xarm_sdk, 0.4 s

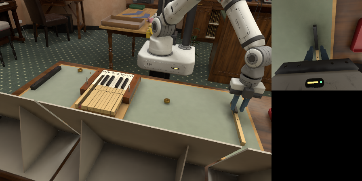R 518 391 54, -1 0 -100, -1 100 0, 24. Base. Camera 1230 125 529, -81 -19 -55, -25 97 4
arm.set_servo_cartesian([518.3, 391.2, 53.6, -180.0, -0.6, -179.4])
arm.set_gripper_position(187)
base.move(0.0, 0.0, 0.0)

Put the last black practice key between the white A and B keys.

arm.set_servo_cartesian([518.7, 391.2, 44.7, -180.1, -0.5, -179.2])
